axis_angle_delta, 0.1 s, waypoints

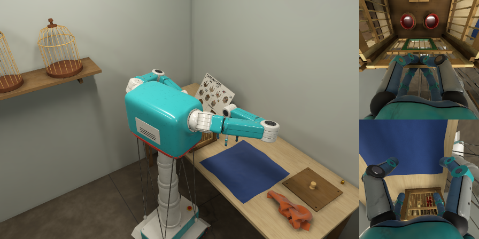R 287 -269 235, 1 -1 -100, -43 90 -1, 100, tips 0 -57 123, 56 0 123, 0 56 123, -56 0 123. L 274 99 201, 0 0 -100, 48 -88 0, 8, tips 0 11 122, 10 0 122, 0 -11 122, -10 0 122. Base. Camera -884 -936 1353, 60 55 -59, 66 -75 -2

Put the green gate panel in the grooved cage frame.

right position: 0.0 0.1 0.0; gripper: 10.0; thumb: 0.0 0.0 0.0; index: 0.0 0.0 0.0; middle: 0.0 0.0 0.0; ring: 0.0 0.0 0.0
left position: 0.0 0.1 -0.4; rotation: -0.92 -0.18 -0.34 0.1; gripper: 0.0; thumb: 0.1 -1.2 -0.7; index: -2.1 0.1 -1.5; middle: 0.2 1.9 -1.3; ring: 1.8 0.1 -1.1
base: 0.0 0.0 0.0
